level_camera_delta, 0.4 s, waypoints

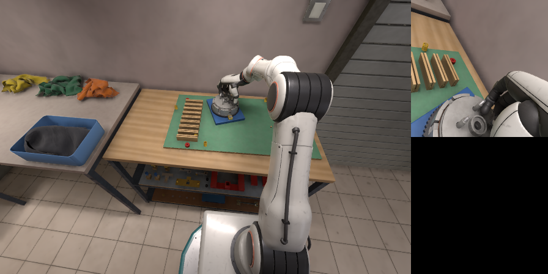R 121 615 760, -4 100 1, -56 -3 83, 29, tips 23 31 156, 24 100 156, 9 62 114, -14 57 94, -31 55 85. Base. Head 5 52. Camera 1466, 0 78 62, 100 0 0

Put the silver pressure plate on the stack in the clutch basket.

R521455497500501500497t497502499i500500500m500500496r500500500l501500499 B500500500
